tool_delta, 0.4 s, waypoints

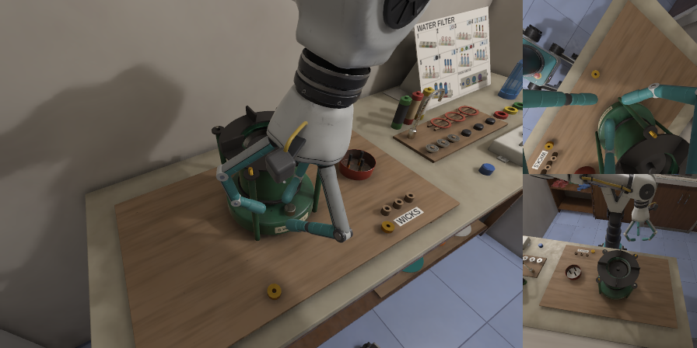R 6 306 222, -23 97 1, -53 -13 84, 38, tips 0 -26 168, 22 13 167, -22 13 168. Camera 1322, -3 69 72, 100 5 0

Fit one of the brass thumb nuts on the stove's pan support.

R484460664513484495501t500499500i500500500m500500500
